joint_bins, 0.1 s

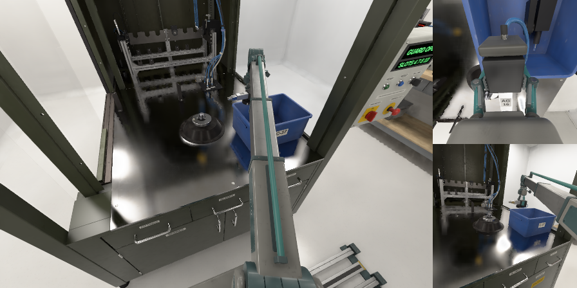R joints 24 101 246 246 0 -101 -115, 904 -377 255, 0 0 -100, -100 -3 0, 53. Torso joints 606. Camera 34 142 801, 68 -24 -69, -33 -94 0

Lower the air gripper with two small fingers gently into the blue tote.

132 127 131 131 128 129 124 110 128
